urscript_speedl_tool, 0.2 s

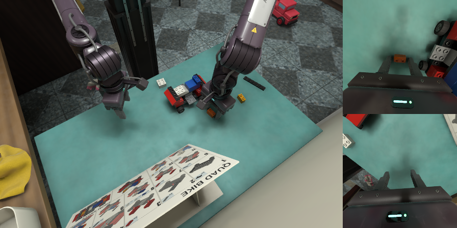R -171 547 324, 0 100 0, -9 0 -100, 60. L 140 626 347, 0 100 0, -62 0 78, 47. Base. Camera 644, -2 88 47, 100 2 0

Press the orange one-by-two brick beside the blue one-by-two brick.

speedl(in_tool([0.000, 0.000, 0.000, 0.00, 0.00, 0.00]), a=5) # right
rq_move(116) # right
speedl(in_tool([0.002, -0.003, 0.000, -0.01, -0.01, 0.00]), a=5) # left
rq_move(207) # left
set_base([0.000, 0.000, 0.00])
